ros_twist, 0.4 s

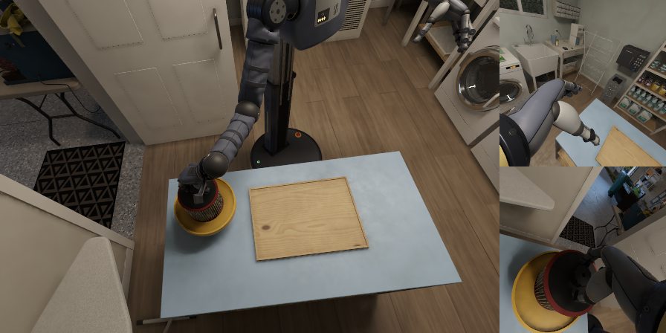R 262 -701 1061, 0 -1 -100, -80 -60 1, 56, tips 12 11 124, 24 81 125, 7 83 126, -10 40 58, -22 40 53. L 479 72 1380, 39 -65 -65, -88 -47 -5, 96, tips 15 12 123, 21 -106 124, 4 -106 125, -13 -107 122, -28 -104 102. Base. Camera 702 -729 1863, -43 25 -87, 60 80 -6

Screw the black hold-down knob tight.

right_twist: {linear: {x: 0.000, y: 0.000, z: 0.013}, angular: {x: 0.00, y: 0.00, z: 0.00}}
right_gripper: {position: 0.060}
right_thumb: {thumb_x: 0.003, thumb_y: 0.004, thumb_z: 0.001}
right_index: {index_x: 0.000, index_y: -0.004, index_z: 0.000}
right_middle: {middle_x: 0.000, middle_y: -0.003, middle_z: 0.000}
right_ring: {ring_x: 0.000, ring_y: 0.000, ring_z: 0.007}
right_little: {little_x: 0.001, little_y: -0.002, little_z: 0.011}
left_twist: {linear: {x: 0.000, y: 0.000, z: 0.000}, angular: {x: 0.00, y: 0.00, z: 0.00}}
left_gripper: {position: 0.096}
left_thumb: {thumb_x: 0.000, thumb_y: 0.000, thumb_z: 0.000}
left_index: {index_x: 0.000, index_y: 0.000, index_z: 0.000}
left_middle: {middle_x: 0.000, middle_y: 0.000, middle_z: 0.000}
left_ring: {ring_x: 0.000, ring_y: 0.000, ring_z: 0.000}
left_little: {little_x: 0.000, little_y: 0.000, little_z: 0.000}
cmd_vel: {linear: {x: 0.000, y: 0.000}, angular: {z: 0.000}}
